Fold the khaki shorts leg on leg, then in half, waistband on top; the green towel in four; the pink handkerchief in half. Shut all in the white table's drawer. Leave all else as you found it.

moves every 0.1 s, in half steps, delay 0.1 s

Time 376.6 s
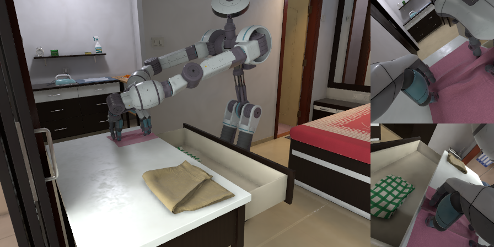C518 R435630626500600500551501414037t521528653i530585654m506587654e439544751 L400632604501600499551499414030t521467653i530417655m506417654e508548617

Rt500508500i500499500m500498500 Li499500500
Rt501521496i500491498m500495498 L500506500t501501500
Rt503530492i500484496m500492497
R500506500t503531490i499481495m500490497 Lt501499500i500501500m500501500
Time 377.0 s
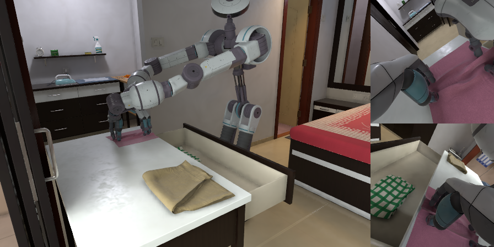C518 R435630626500600501551501414023t522538652i530581653m506584653e439544751 L399632604501600498551498414030t521467654i530417655m506417654e509548616

R500504500i499486496m500491498 Lt501497500m499500500
Rt500508498i500493498 Lt500493499i500503500m500501500
R500506500t500502501i500496500m500499501 L502508501t500489497i500506498m500503499
R500508500t499497502i500498501m500501502
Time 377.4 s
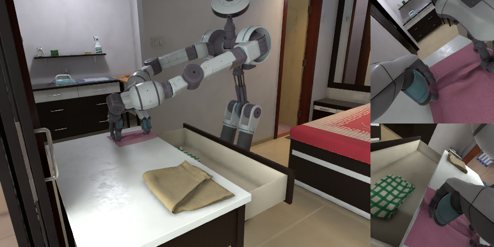C518 R435631626499600501551501414000t523555648i530572652m506574651e439544751 L399632604501600499551498414026t522464653i530419655m506417654e509549616

R500510500t499494503i500499501 Lt500496499i500503499
Rt500494503i500500501 Lt500502501i500499501
Rt500494502i500502501m500500501 L498508499t500504501m500499500
Lt500504501i500498501m500499501
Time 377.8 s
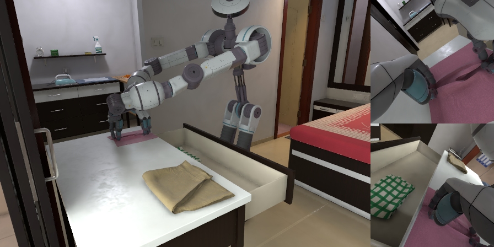C518 R435630626500600500551501414003t522549651i530570652m506575653e440545751 L400632604500600499551499414016t522458652i530422653m506420653e509549616

Rt500495501i500504501
R499510502 Lt500501501i500499501m500500501
Rt500494502i500505502m500502501 Lt500497500i500501500m500502500
Rt499492502i500507502m500504501 Lt501493498i500504499m500503499
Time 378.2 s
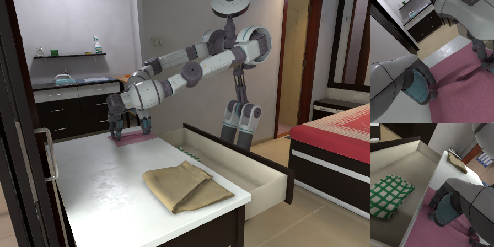C518 R435630626499600500551501414005t522547651i529571653m506575653e440544751 L400632604501600499551499414017t522459652i530423654m506420654e507546618

Rt499490502i500508502m500505501 L499508497t500494499m500503499
R499510502t499490502i500508502 L498506499t500497500i500501500
R499508502t500490502i501508502m500504501 Lt499502501i500498501m500500501
Rt500491502i501508502 L498506499t499504501
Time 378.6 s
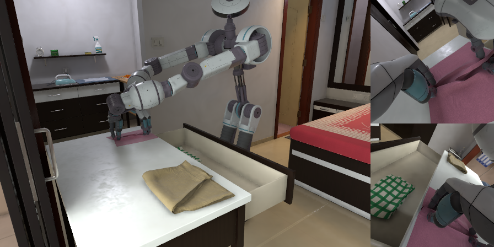C518 R435630626500600501551501414016t521541653i529575654m506579654e440544751 L400633604501600499551499414009t522454651i530426653m506422653e508547617

Rt500492501m500501500
R499508502t500499500i500501500m500498500 Lt499502501i500499501m500501500
Rt500505499i500499500m500499500 Lt500500501i500500501
Rt501513497i500494498m500497499 Lt500499500i500501500
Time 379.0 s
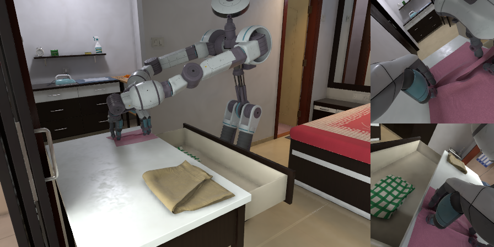C518 R435630626500600501551501414024t521535653i530579655m506579654e439544751 L400632604501600499551499414011t522455652i530426653m506423654e508548617

Rt502519495i499489497m500496498 Lm500501500
Rt502524492i499485495m500493497 L499506497t500498500i500501500m500502500
Rt503525490i499484494m500492497 Lt500494498i500504499m500503499
Ri500487495m500493498 Lt500488497i500508498m500505499
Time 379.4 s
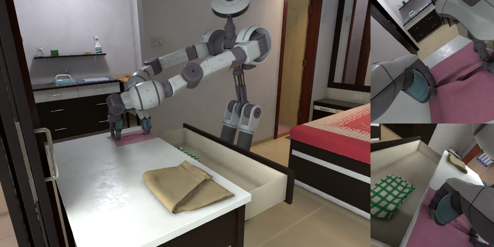C518 R435630626500600501551501414000t523552649i529570652m506574652e439545751 L399632604501600499551499414008t523454652i530427653m506425654e508548617

R498506499t502517493i500488496 Lt500490497i500507498
Rt502513495i500489496m500499500 Lt500496499i500503500m500502500
R500508500t502508497i500491498m500501501 L501506498t500500501i500500501
Rt501504500i500494499m500502502 Lt500502501i500499501
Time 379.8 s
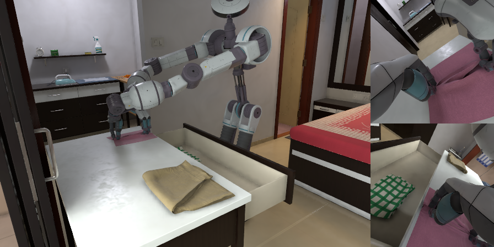C518 R435630626500600501551501414000t522555649i530570652m506569651e440544751 L399633604501600499551499414000t522448650i530431653m506428653e508548617

Rt501500501i500497500m500503502 L500508500t500503502m500500501
Rt500499501i500498500 Lt500503501i500498501
Rt501498501i500499500 Lt500504501
Rt501498501i500500501m500501501
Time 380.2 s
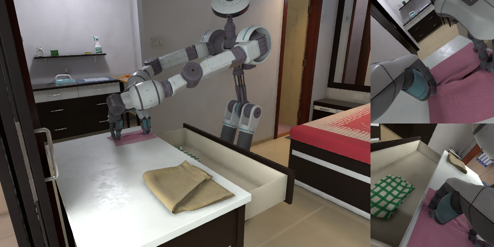C518 R435630626500600500551501414000t521551651i530569653m506572653e440544751 L400632604501600499551499414000t522450652i530431653m506428654e508547617

Rt501497501i500501501 Lt500504501i500497501
Rt500495502i500503501m500501501 Lt499504502i500498502m500501501
Rm500502501 Lt500501501i500499501m500501500
R499508502t501505499i500498500m500499500 L499508497t501494498i500503499m500503499
Rt502512496i500492498m500496499 L499508497t501488496i500507497m500505498
Rt503521492i499486495m500493497 L498506499t501486495i500508497m500505498
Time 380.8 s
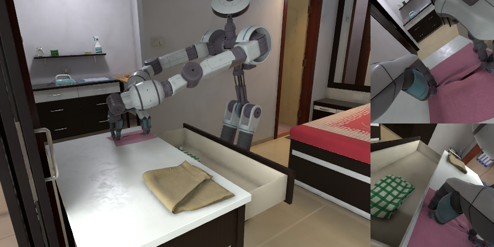C518 R435630626499600501551501414001t521550652i530569653m506573654e440544751 L400632604501600499551499414000t522450652i529432654m506429654e508547617

R499508502t504528487i499482492m500491496 Lt503478491i500514494m501508497
Rt504528487i499481492m501492497 Lt504473488i499517492m501509496
Li499518492
R499506502t505527487i500480491 L500506500t504474487m500508496
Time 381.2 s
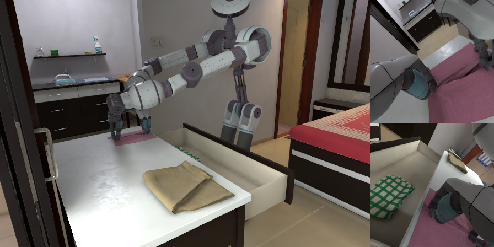C518 R435630626500600501551501414000t521553651i529568653m506567652e439545751 L400633604501600499551499414000t522446651i530434653m506433653e508547617

Rt505528487
R499508502m500494497
Lm501508496
Ri499480491
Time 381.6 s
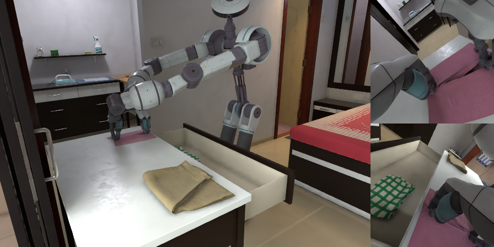C518 R435630626500600501551501414000t521553651i530568654m506567652e439544751 L399632604501600499551499414000t521445651i529434653m506433653e508548617

hold
R500508500
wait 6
R499504502 L499504497
R499500502 L501498498
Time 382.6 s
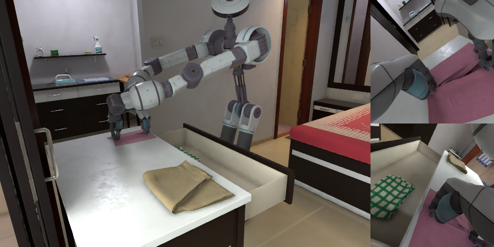C518 R435630626500600501551501414000t518553651i527567653m506567652e440545751 L399632604501600499551499414000t521445651i529434653m506433653e508548617

R500492500 L501490498i500519491
R501484498 L503484499
R502476497 L502476501e518510478
R502478501 L504478501
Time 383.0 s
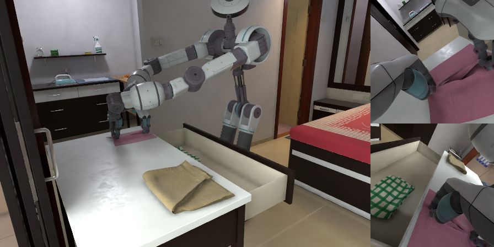C518 R435628626499600501551501414000t518553651i527567653m506567652e439544752 L399630604501600499551499414000t520445651i526433653m506433653e511552614

R503480502 L503482502
R502480501 L503482502i503519492
R500480500 L503482499
R500482500 L503482499
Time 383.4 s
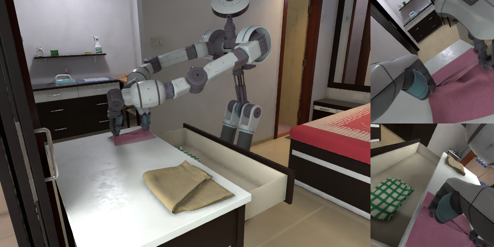C518 R435623626499600501551501414000t518553651i527567653m506567652e439541752 L400625604501600499551498414000t520445651i526433653m506433653e514553610

R502486501 L502486501
R502490501 L502490501
hold
hold
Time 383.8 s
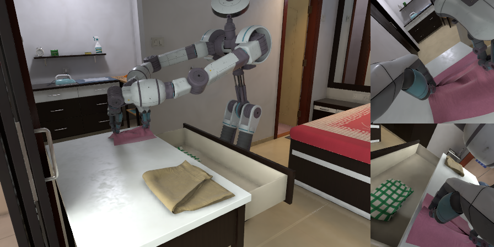C518 R436620626499600501551501414000t518553651i527567653m506567652e438540753 L400622604501600499551499414000t520445651i527433653m506433653e516554608

hold
hold
hold
R500496500 L500496500
R500490500 L500490500
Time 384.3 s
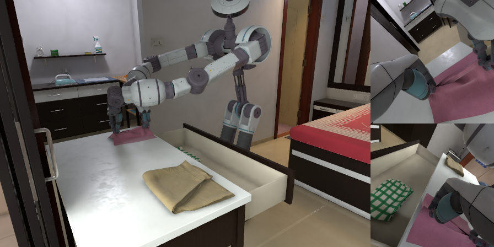C518 R436620626499600501551501414000t518553651i527567653m506567652e438540753 L400622604501600499551499414000t520445651i527433653m506433653e516554608

R501480498e496482502 L503480499
R503472499 L506474499
R506466499 L507468500
R509466501 L507464500
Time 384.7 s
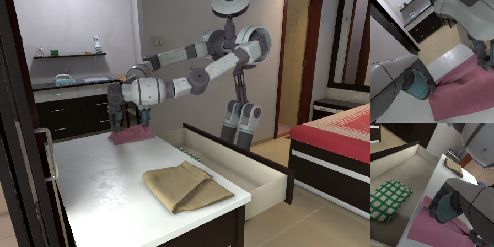C518 R436616626499600501551501414000t518553651i527567653m506567652e438537753 L400619604501600499552499414000t520445651i527433653m506433653e517555606

R509464501 L509464501
R509464501 L510464500
R512464501 L513466502
R514466500 L517466500
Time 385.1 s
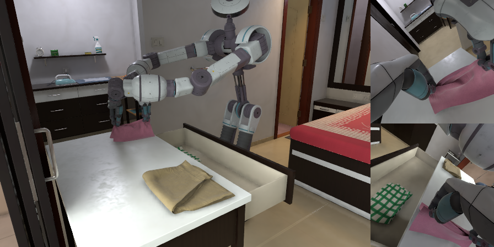C518 R437609626499600501551501414000t518553651i527567653m506567652e437534755 L402611604500600499552499414000t520445651i527433653m506433653e520556603

R520464502e495476507 L520466502
R524466504e495474507 L524466504
R527466504 L527468504
R527472504501500498500 L527472504e525508474
